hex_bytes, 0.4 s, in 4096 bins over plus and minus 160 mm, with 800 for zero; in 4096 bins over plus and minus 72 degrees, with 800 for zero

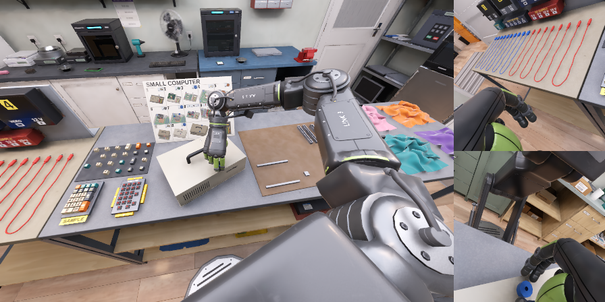R -22 458 351, 0 100 -1, -11 -1 -99, 27, tips 15 26 125, 24 68 125, 6 68 125, -10 41 66, -22 39 59. L -564 353 -12, 0 100 0, 89 0 -46, 39, tips 15 -20 124, 23 -74 126, 6 -74 125, -10 -40 66, -21 -39 60. Base. Head -28 48. Camera 571, 0 74 67, 100 0 0

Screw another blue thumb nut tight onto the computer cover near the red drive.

8057FF800800800800D6B80085A8008007C680D7FE7AB8008008008008008008008028057FD800800800966800800800800800800800800800800800800800800800800800800800800
